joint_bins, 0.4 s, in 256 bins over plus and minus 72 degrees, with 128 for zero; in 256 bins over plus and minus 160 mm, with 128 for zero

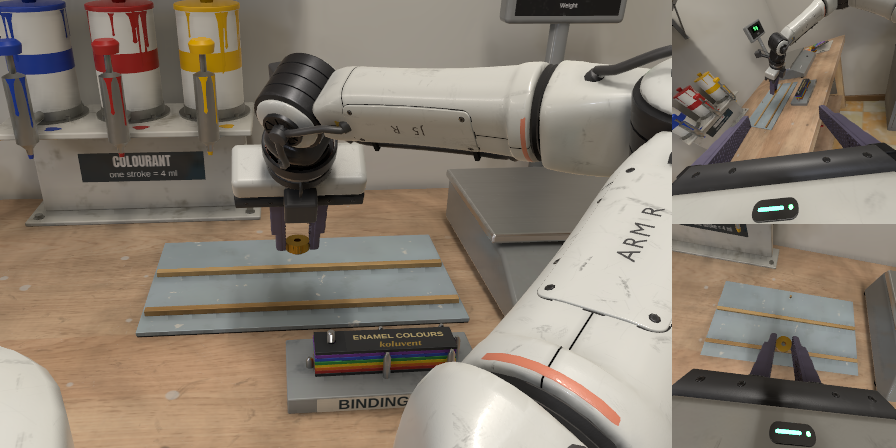R joints 124 58 -123 103 -106 62 61, 599 -355 112, 58 -13 -80, -21 -98 0, 28. L joints 59 37 -21 141 -97 77 4, 362 15 279, 39 -84 -38, -91 -29 -30, 128. Torso joints 315. Camera -45 -192 458, 85 -28 -44, -31 -95 1

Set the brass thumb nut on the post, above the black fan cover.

137 151 129 160 119 145 139 35 128 128 128 128 128 128 128 255 128
